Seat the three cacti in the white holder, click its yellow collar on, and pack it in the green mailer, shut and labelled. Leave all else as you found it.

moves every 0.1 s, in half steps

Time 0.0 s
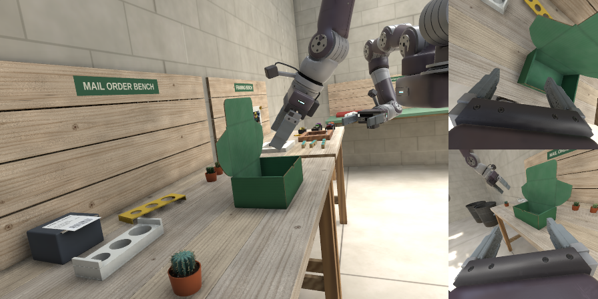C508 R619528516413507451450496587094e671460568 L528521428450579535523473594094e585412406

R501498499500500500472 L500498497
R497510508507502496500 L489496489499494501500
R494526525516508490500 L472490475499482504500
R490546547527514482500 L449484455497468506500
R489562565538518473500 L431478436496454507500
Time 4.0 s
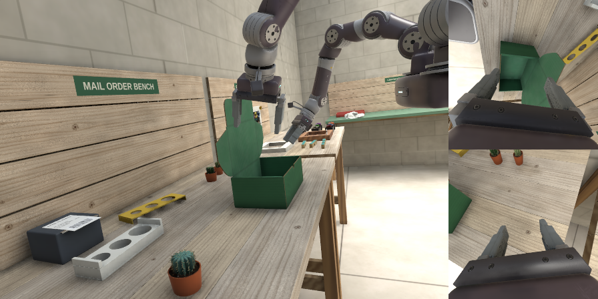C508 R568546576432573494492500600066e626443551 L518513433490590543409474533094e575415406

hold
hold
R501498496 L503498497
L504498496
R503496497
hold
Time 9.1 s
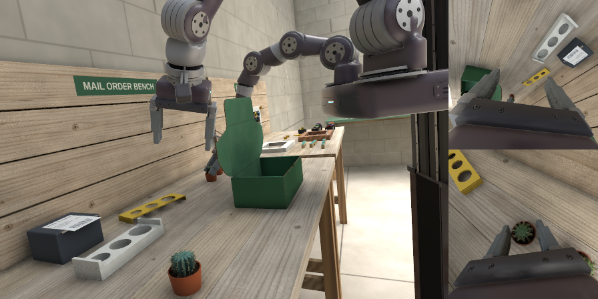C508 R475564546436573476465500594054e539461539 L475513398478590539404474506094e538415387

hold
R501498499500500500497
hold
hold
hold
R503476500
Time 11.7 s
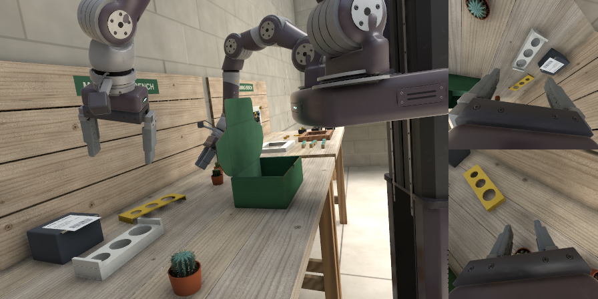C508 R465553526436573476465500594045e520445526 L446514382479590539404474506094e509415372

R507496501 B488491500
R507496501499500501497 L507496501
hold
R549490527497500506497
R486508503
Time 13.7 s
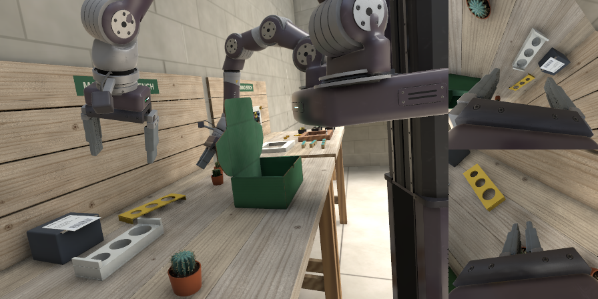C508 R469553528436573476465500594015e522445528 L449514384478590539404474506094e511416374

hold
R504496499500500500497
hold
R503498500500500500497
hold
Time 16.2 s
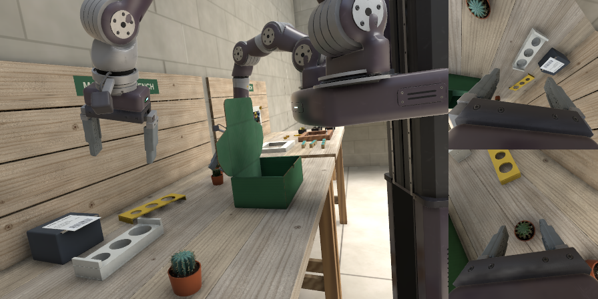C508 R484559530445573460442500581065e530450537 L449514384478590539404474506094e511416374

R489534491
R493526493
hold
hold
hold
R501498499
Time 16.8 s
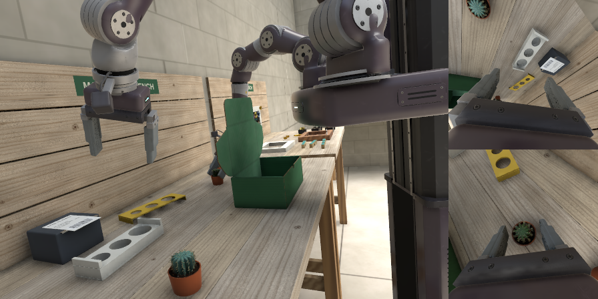C508 R482564529444573460442500581065e528456537 L449514384478590539404474506094e511416374

hold
hold
R500498497
hold
R501498499
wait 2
R501498499500500500497
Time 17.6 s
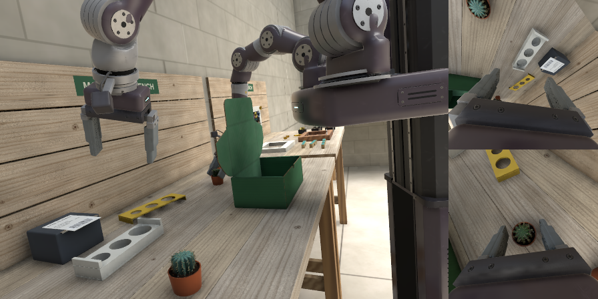C508 R482564529444573460442500582065e527456537 L449514384478590539404474506094e511416374

hold
R501498499500500500497
hold
R503498500500500500497
hold
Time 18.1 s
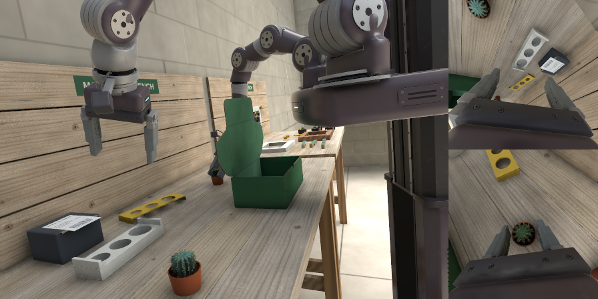C508 R482564529444573460442500581056e527456537 L449514384478590539404474506094e511416374

R501498499500500500497
hold
R501498499500500500497
hold
R501498499500500500497
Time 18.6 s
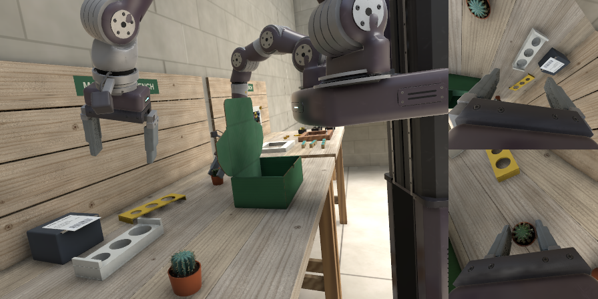C508 R482564529445573460442501581049e527456537 L449514384478590539404474506094e511416374

hold
hold
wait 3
R501478499
R500458497
R497446486501498501500
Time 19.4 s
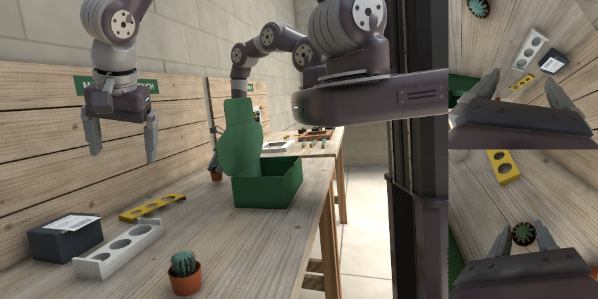C508 R482558528445573460442500581049e528452536 L449514384478590539404474506094e511416374

R493446467500496500500
R485458439500490500500
R476476414500486500500
R472484404500486500500 L501500499
R472486401499486501500
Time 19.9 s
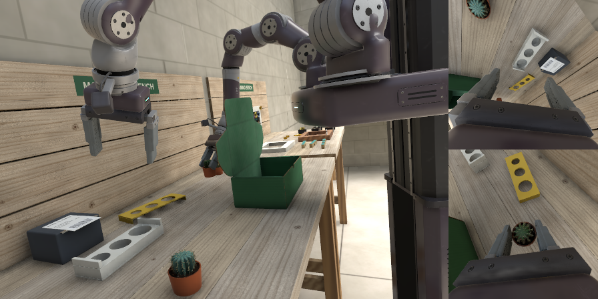C508 R475550509449574456434500575049e522442525 L449514384478590539404474506094e511416374

R473486400499484501500
R476488400500484500500
R475488401500484500500
R473488402499484501500
R473488402499484501500
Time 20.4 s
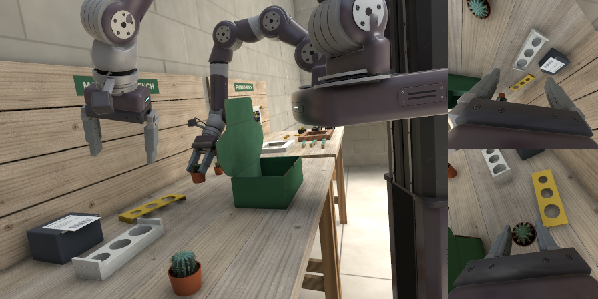C508 R468548482456574448424500565049e512439507 L449514384478590539404474506094e511416374

R472486401499486501500
R472486401500486500500
R473488402500484500500
R473488402499484501500
R473486402499484501500
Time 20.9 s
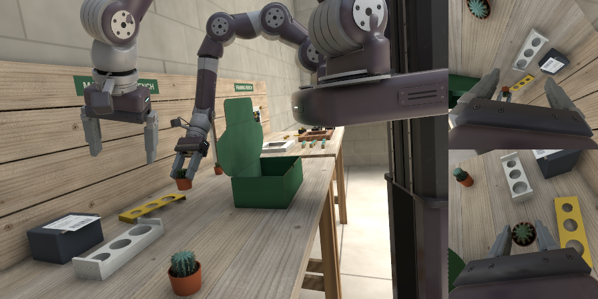C508 R460545455464574443416500554049e507438488 L449514384478590539404474506094e511416374

R473488402499486501500
R472488404499486501500
R473488408500486500500
R476488417500486500500
R483490435499490501500
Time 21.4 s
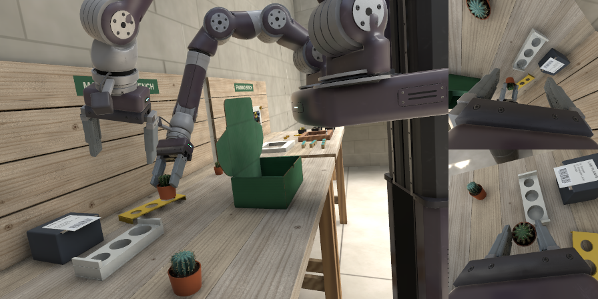C508 R453542430472574439409500542049e504440472 L449514383478590539404474506094e511416374

R489492458499494501500
R494494480
hold
hold
hold
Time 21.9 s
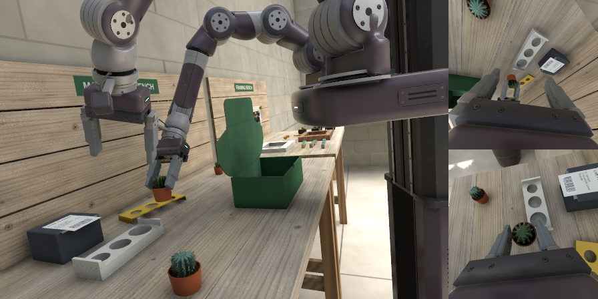C508 R451542426472573438409500541049e504441468 L449514384478590539404474506094e512416374

R501498501
hold
R503498503
hold
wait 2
B504503500
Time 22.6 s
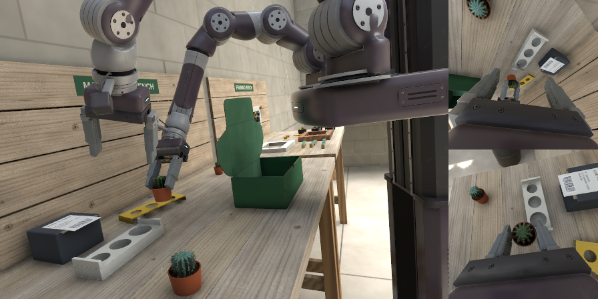C508 R451542426472573438409500541049e504441468 L449514384478590539404474506094e511416374

B513511499
R500500500500498500500 B525520498
B532524498
B531523498
B522517499
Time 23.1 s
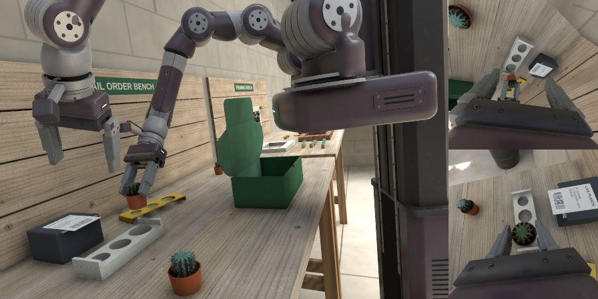C508 R435543418473574438409500540049e490441461 L432515376479590539403475507094e497416367

hold
hold
hold
hold
R492504497
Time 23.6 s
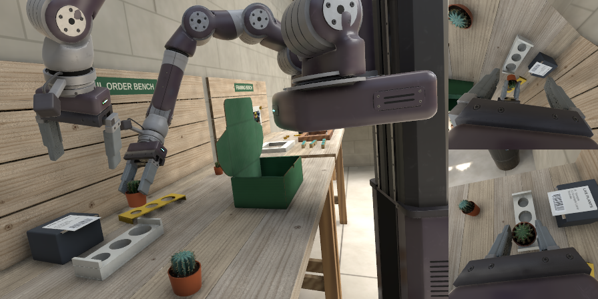C508 R437541419472573438409500540049e488441460 L434513376478590539404474507094e495415366

hold
hold
hold
hold
hold
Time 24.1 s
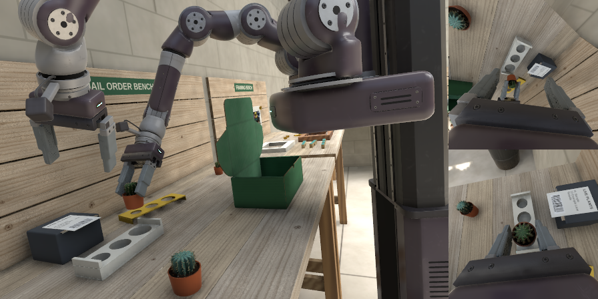C508 R435541418472573438409500540049e488441460 L433514376479590539404474507094e495415365

R497508489
R489520472
R483530458
R485536450
R485536450
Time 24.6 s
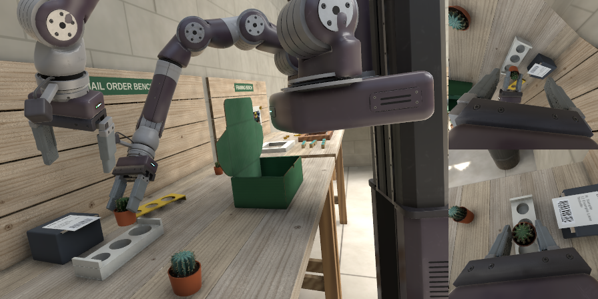C508 R431549408473574438408500540049e486448455 L433514376479590539404474507094e495416365

R486536455499502501500
R490532470
R496526487
R499514496
hold
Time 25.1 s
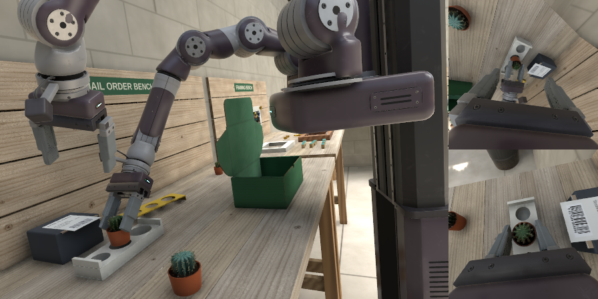C508 R429556402472573438409500541049e484458450 L433514376479590539404474507094e495416365

R504498501
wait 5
R503496503
hold
hold
hold
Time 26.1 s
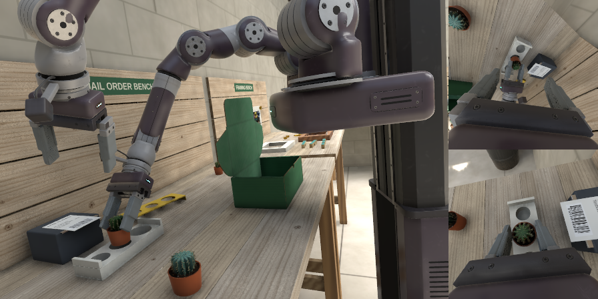C508 R429556403472573438409500541049e485458450 L433514376479590539404474507094e495416365

R501500501
R500504500
R500508500
R500508500
R501508501501500501500
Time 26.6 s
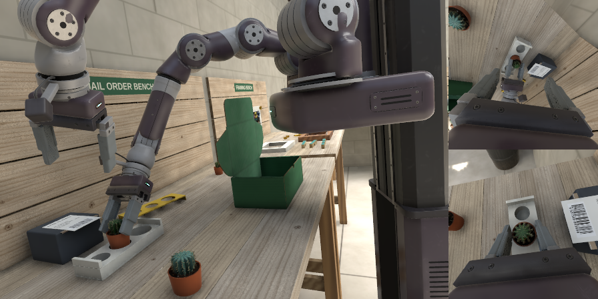C508 R428558402472573438409500541049e484460450 L433514376479590539404474507094e495416365

R503510503
R504510501
R501508501
R501508501
R503508503
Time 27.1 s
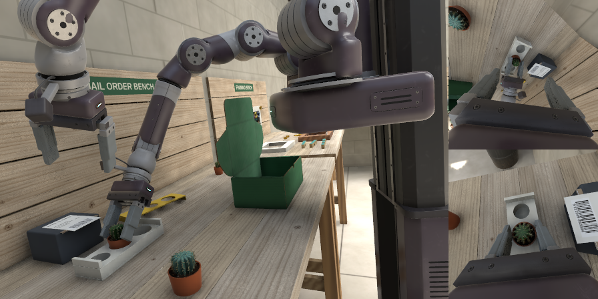C508 R428561402472573438409500541049e484463450 L433514376479590539404474507094e495416365

R503508503
R501508501
hold
R501498501
hold
hold
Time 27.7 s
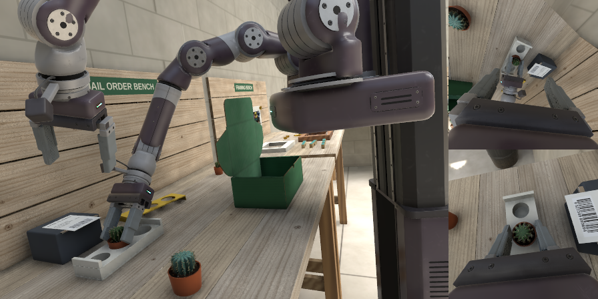C508 R428563402472573438409499541049e484465450 L433514376479590539404474507094e495416365

R504498501
hold
hold
R503498503500500500509
hold
hold
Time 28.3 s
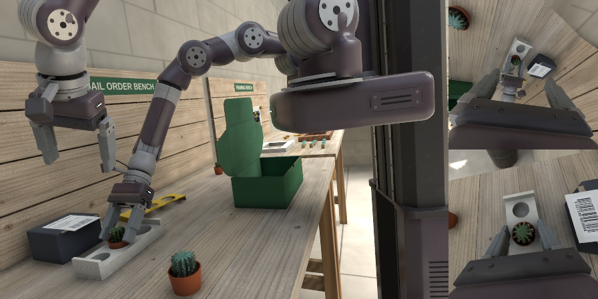C508 R428563402472573438409500541058e484464450 L433514376479590539404474507094e495416365

R503486500
R503466500
R514452494500498500500
R531446483500494500500
R554456469500490500500
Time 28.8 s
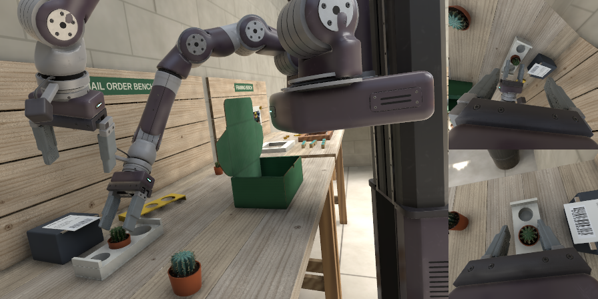C508 R431554401473573438408499539058e486455449 L433514376479590539404474507094e495416365

R574472455499488499500
R584484448499486499500
R588486446500486500500
R589486448500486500500
R589488448499484499500
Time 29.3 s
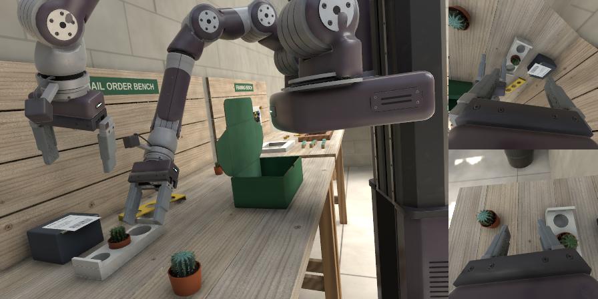C508 R452549387480574435404499529058e494446439 L433514376479590539404474507094e495416365

R585488449499484499500
R581488451497486500500
R569490459497488500500
R550494473500492500500
R530496484500494500500
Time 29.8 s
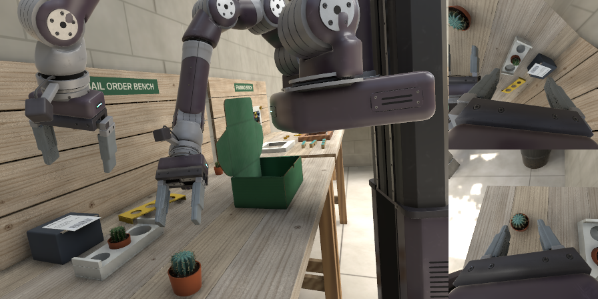C508 R471547375487573433402499518058e503442431 L433514376479590539404474507094e495416365

hold
hold
R503500500500500500516
R503512489
R503526475501502499500
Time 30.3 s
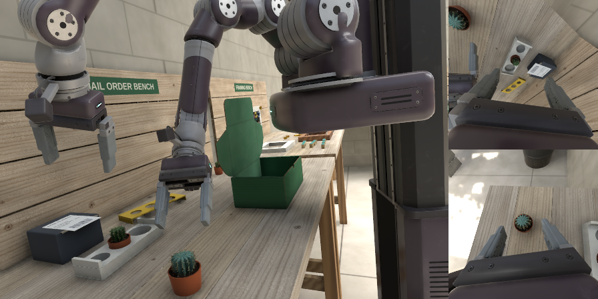C508 R472548373489573433401500516074e503444430 L433514376479590539404474507094e495416365

R501538467
R500546469
R499546476
R499542482
R500536486
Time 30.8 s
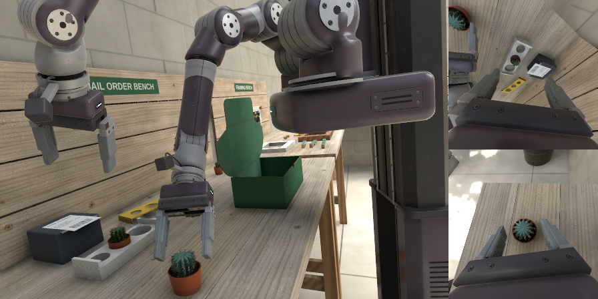C508 R472560365489574433401501517074e503456424 L433514376479590539404474507094e495416365

R500530489
R500516494
hold
hold
hold
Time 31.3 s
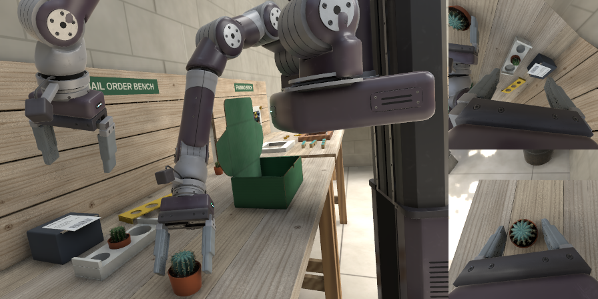C508 R471564363489574433402500517074e502460423 L433514376479590539404474507094e495416365

R504498501500500500497
R503498500500500500496
R501498501500500500497
hold
R503498503499500501497
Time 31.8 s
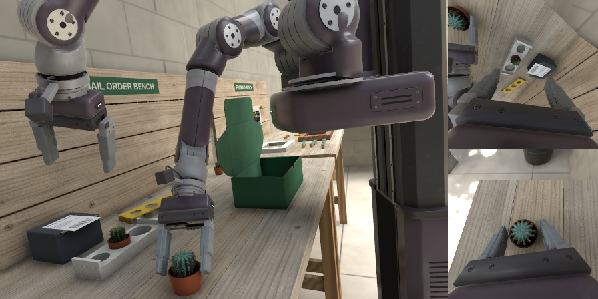C508 R471564363489574433402500517065e502460423 L433514376479590539404474507094e495416365

hold
R503496500500500500497
hold
R501498501500500500497
hold
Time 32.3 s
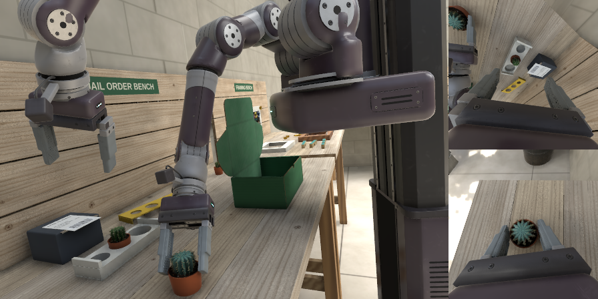C508 R471564363489573433402500517059e502460423 L433514376479590539404474507094e495416365

R503498503500500500497
hold
R501498501500500500497
hold
hold
hold
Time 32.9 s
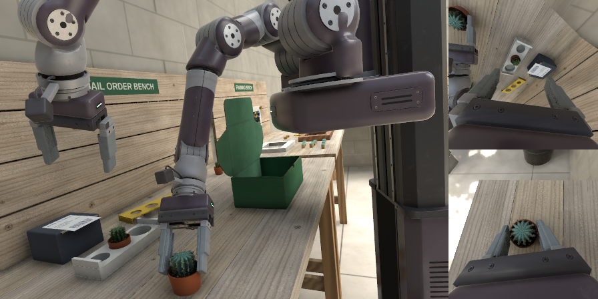C508 R471564363489574433402500517056e502460423 L433514376479590539404474507094e495416365

R504478501
R503458503
R497446514499502501500
R491446531500506500500
R479456558500510500500
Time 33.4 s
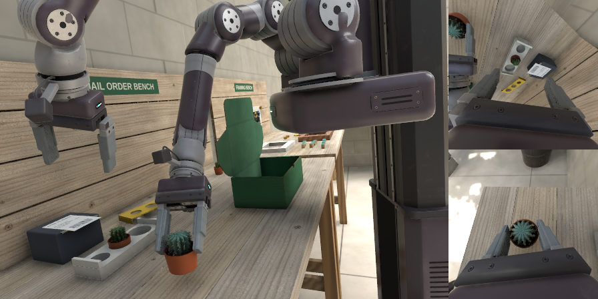C508 R470554366487573433402500519056e503451426 L433514376479590539404474507094e495416365

R469470582500514500500
R465478592499518499500
R463482596500520500500
R465484598500518500500
R466484596500518500500
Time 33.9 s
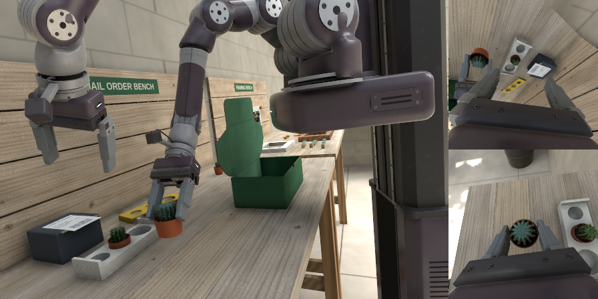C508 R461548390477573436406501534056e499443440 L433514376479590539404474507094e495416365

R463484596500518500500
R463484599500520500500
R463484599501520501500e482482558 Le499504499
R465484598501518501500
R466486593500518500500
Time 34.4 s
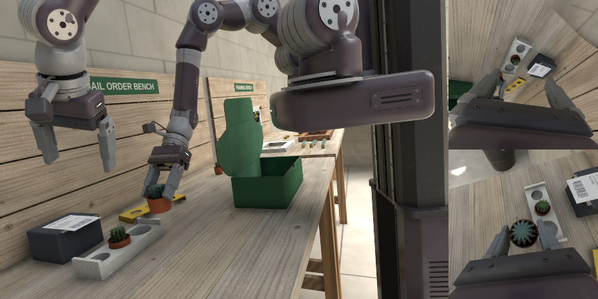C508 R451544416466573441413500550056e495438456 L433514376479590539404474507094e495416365

R467486586500518500500
R474488568500514500500
R484490547501508501500
R494494525501504501500
hold
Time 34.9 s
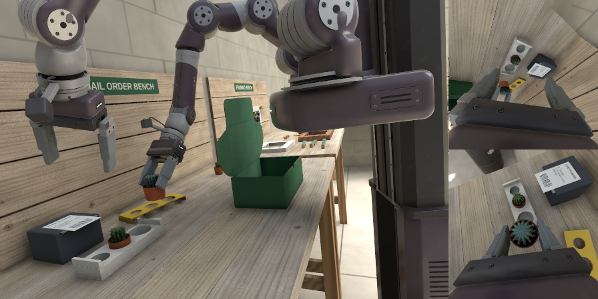C508 R445542432460573445419500558056e494436466 L433514376479590539404474507094e495416365

hold
hold
hold
R493508490
R484518479
R476528467
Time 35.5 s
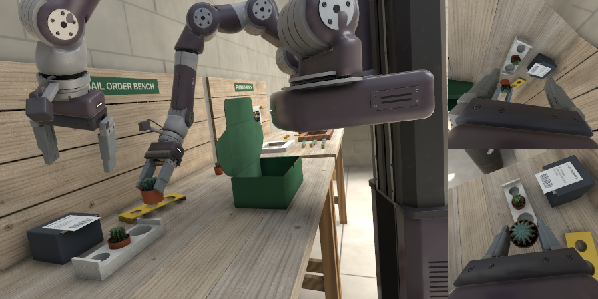C508 R443544429460573445419500558056e493438464 L433514376479590539404474507094e495416365

R469534460
R469538458499502501500
R473538462
R483534477
R493526490
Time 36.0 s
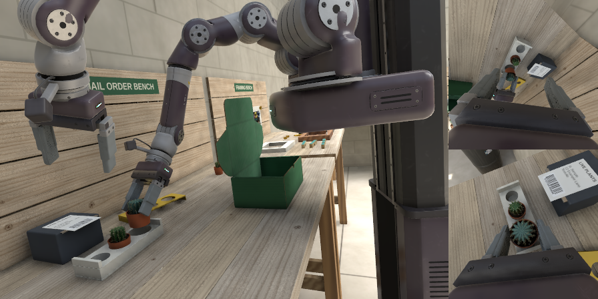C508 R435555419460573445419500559056e488450457 L433514376479590539404474507094e495416365

R499512499
hold
hold
hold
R503502500
R504506501501500499500
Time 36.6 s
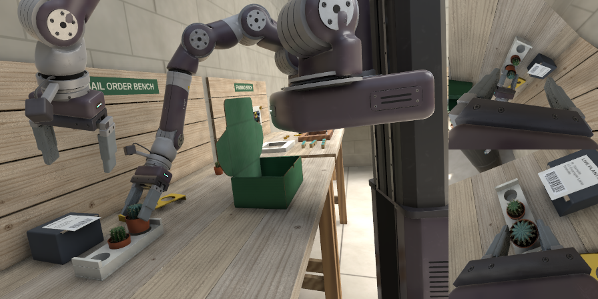C508 R435557419459573445419500559056e488453457 L433514376479590539404474507094e495416365

R504510501
R504510501
R504510501
R501508501
R501508501
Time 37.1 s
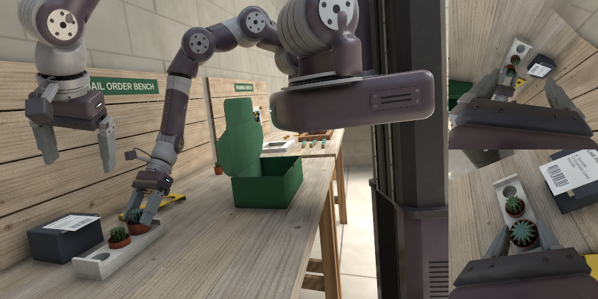C508 R435560419460573445419500559056e487455457 L433514376479590539404474507094e495416365

R503508503
R503508503
R501508501
R501506501
hold
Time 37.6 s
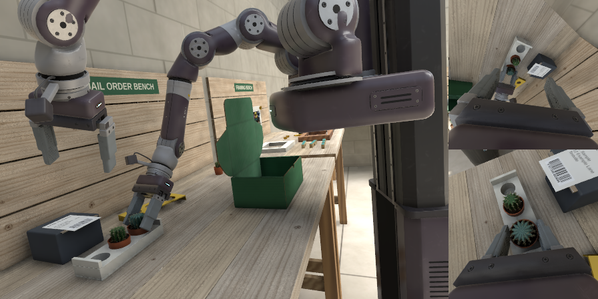C508 R435563419460573445419500559056e487458457 L433514376479590539404474507094e495416365

hold
hold
R504498501501500501509
hold
hold
hold
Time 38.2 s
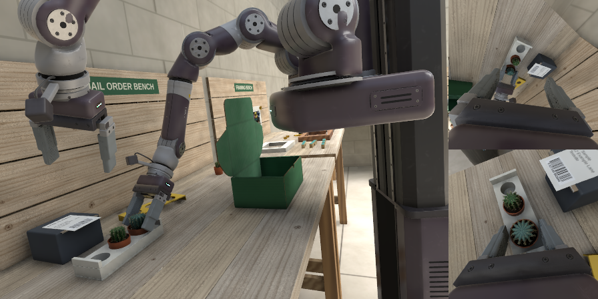C508 R435563419460574446419499559065e487458456 L433514376479590539404474507094e495416365

R501488501
R501468501
R506450511499502501500
R514440534499506499500
R524444561499512499500
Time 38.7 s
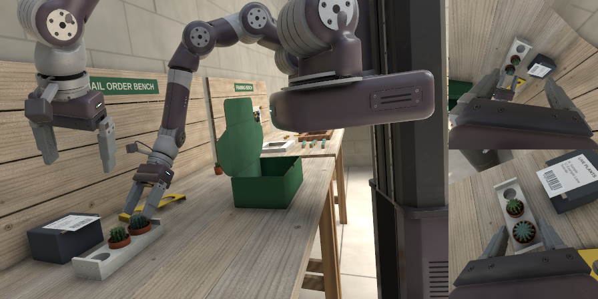C508 R436554422458573446421500561065e489449459 L433514376479590539404474507094e495416365

R532456583500516500500
R538466598500520500500
R537470602500520500500
R538472603500520500500
R541476603501522499500
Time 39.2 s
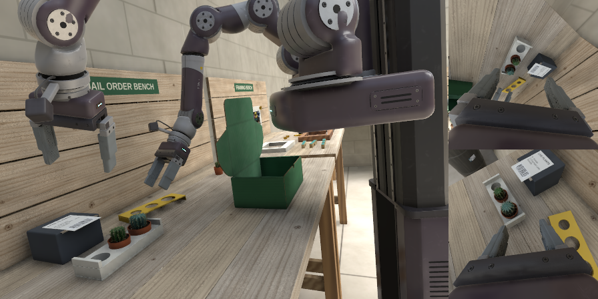C508 R445544447450573454432500574065e496437473 L433514376479590539404474507094e495416365

R541480603501522499500
R539482605500522500500
R538484606500522500500
R541490606500522497500
R541492606501522499500
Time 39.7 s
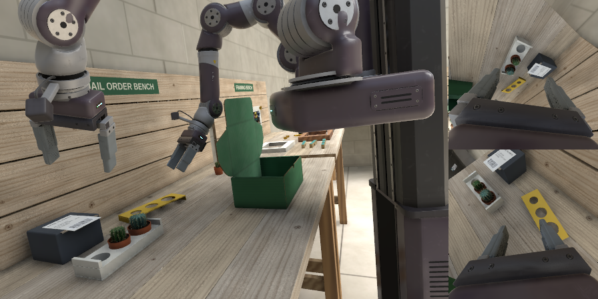C508 R456540475442573465448500586065e505431490 L433514376479590539404474507094e495416365

R541494606500522500500e528492568 Le500502500
R541498606500520500500
R541500606501520499500
R541500606501522499500
R541500606501522499500
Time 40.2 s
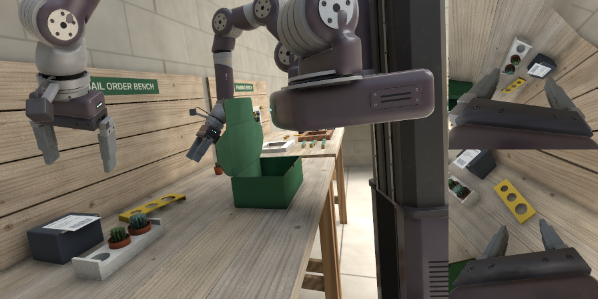C508 R467539503436573476466500594065e515429508 L433514376479590539404474507094e495416365

R541500606500522500500
R541500606500522500500
R541500606501522499500
R541500606501522499500
R542500608501522499500
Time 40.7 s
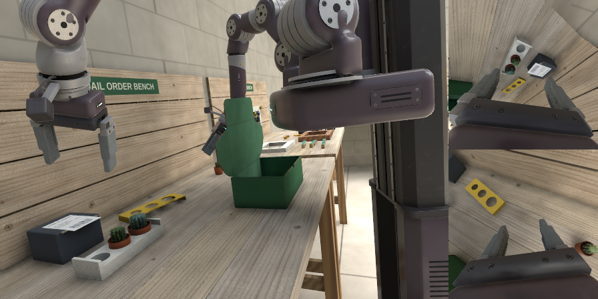C508 R477539531433573489484500599065e527431522 L433514376479590539404474507094e495416365

R544500606501522499500
R541500606501522499500
R542502608501524499500
R542508605501524499500
R541514600500524500500
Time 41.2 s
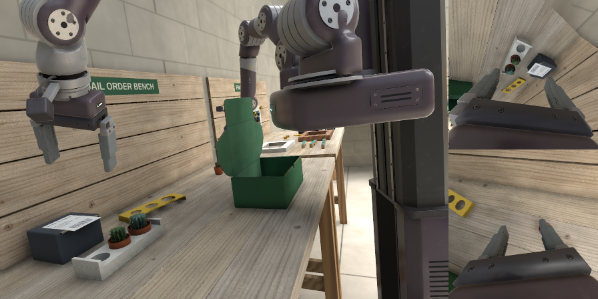C508 R488540559433574503505500600065e537434532 L433514376479590539404474507094e495416365

R532522581500520500500
R520532545501516499500
R508532517503510500500
R504516501503506500500
R503502497
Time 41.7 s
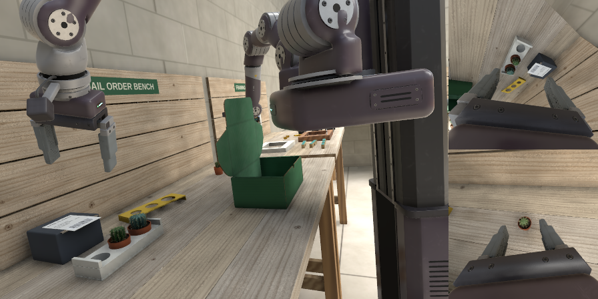C508 R493547571433574511516500599065e540442537 L433514376479590539404474507094e495416365

hold
hold
hold
hold
R500498497
hold
